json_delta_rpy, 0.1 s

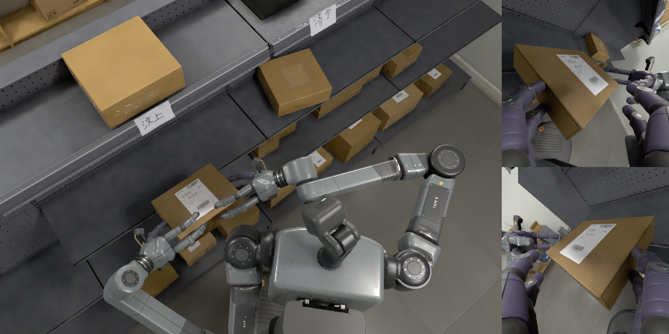R 260 314 596, -27 85 -46, 79 -7 -60, 151, tips 22 -88 176, 22 88 176, -22 88 176, -22 -88 176. L 136 443 602, 81 -36 -46, 6 -73 68, 138, tips 22 79 176, 22 -78 176, -22 -78 176, -22 79 176. Camera -255 185 1919, 43 5 -90, 14 -99 1

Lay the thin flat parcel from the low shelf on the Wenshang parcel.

{"right": {"position": {"x": -0.1, "y": 0.1, "z": 8.4}, "grip": 0.93}, "left": {"position": {"x": -0.1, "y": -0.2, "z": 8.2}, "grip": 0.81, "middle": {"middle_x": 0.0, "middle_y": -0.9, "middle_z": -0.2}}}
